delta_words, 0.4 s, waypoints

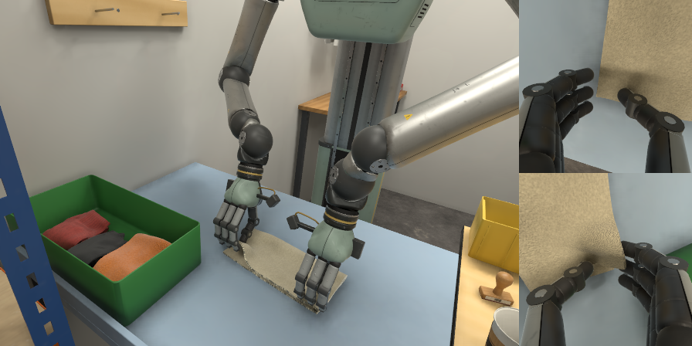R -29 467 595, -15 93 -34, -63 -36 -69, 28, tips 0 -24 145, 23 22 147, 0 22 147, -23 23 147. L 137 470 447, -17 96 -21, 56 27 79, 28, tips 0 24 145, 23 -22 147, 0 -22 146, -23 -22 147. Base. Camera 506, 2 44 90, 100 -5 0

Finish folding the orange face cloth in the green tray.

R left 14 up 33 away 2 ccw 7 tipleft 2 close 1t500500500i500500500m500500500r500499500 L right 26 up 37 near 25 cw 14 tipright 4 open 1t500500500i500500500m500500500r500500500 B500500500
